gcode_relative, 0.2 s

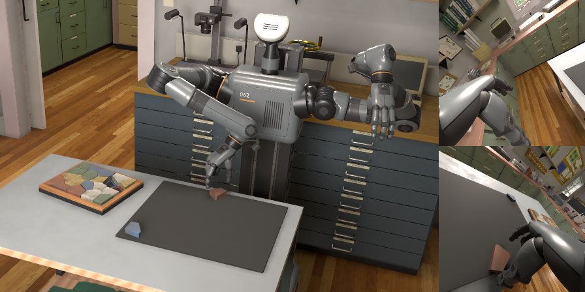R 329 -90 63, 1 -2 -100, 73 -68 2, 50, tips 17 1 124, 28 91 125, 6 44 75, -13 41 67. L 370 402 384, 0 0 -100, -96 -29 0, 96, tips 17 13 122, 29 -106 123, 6 -107 125, -18 -107 121. Base. Camera 1947 373 990, -87 -25 -42, -30 95 6

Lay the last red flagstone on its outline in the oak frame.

T1 G91 G1 X-0.8 Y2.2 Z-6.6 A0.0 B0.1 C0.8 S49.8
